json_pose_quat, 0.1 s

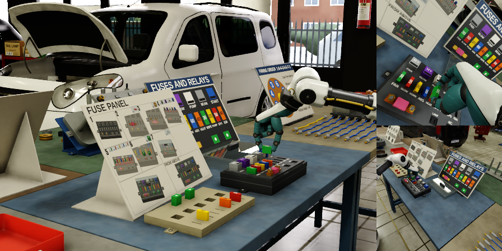R 478 -579 109, 0 0 -100, 88 -48 0, 13, tips 15 27 124, 16 66 125, 6 45 63, -10 43 56, -22 42 51. Base. Camera 590 918 457, 8 -98 -19, -100 -8 1
{"arm": {"position": [0.478, -0.579, 0.109], "rotation": [0.001, -0.861, -0.508, -0.001], "gripper": 0.013, "thumb": [0.015, 0.027, 0.124], "index": [0.016, 0.066, 0.125], "middle": [0.006, 0.045, 0.063], "ring": [-0.010, 0.043, 0.056], "little": [-0.022, 0.042, 0.051]}, "base": [0.000, 0.000, 0.000]}

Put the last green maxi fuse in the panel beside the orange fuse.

{"arm": {"position": [0.464, -0.614, 0.097], "rotation": [0.000, -0.861, -0.508, -0.001], "gripper": 0.000, "thumb": [0.017, 0.044, 0.119], "index": [0.018, 0.049, 0.120], "little": [-0.021, 0.041, 0.051]}}
